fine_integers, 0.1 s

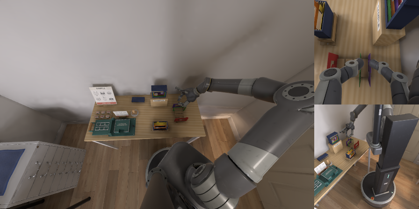R 465 345 169, -28 43 -86, 76 64 7, 12, tips 0 -19 176, 30 122 159, 0 17 178, -30 123 159. Base. Head 40 61. Camera -10 199 939, 37 31 -87, 64 -77 0
46525,34532,16906,-10962,-24239,-3883,1214,0,-1891,17562,3034,12211,15934,0,1653,17790,-3034,12277,15878,0,0,0,6995,10643

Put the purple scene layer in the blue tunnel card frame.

49081,34261,14520,-11013,-24279,-3773,1237,0,-1867,17569,3034,12543,15604,0,1590,17810,-3034,12512,15686,-19,0,5,6991,10639
